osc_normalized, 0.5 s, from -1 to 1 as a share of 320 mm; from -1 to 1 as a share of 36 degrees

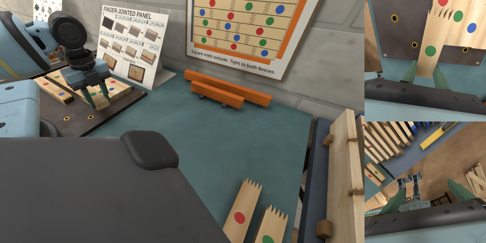R 305 -306 1158, 0 0 -100, 0 -100 0, 110. L 182 571 930, 0 1 -100, 97 25 0, 39. Base. Head 57 44. Camera 181 69 1242, 39 61 -69, 84 -54 0

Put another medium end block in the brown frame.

[0.000, 0.000, 0.000, 0.000, 0.000, 0.000, -1.00, -0.144, 0.119, -0.006, -0.006, 0.001, 0.173, 0.40, 0.000, 0.000, 0.000, 0.000, 0.000]
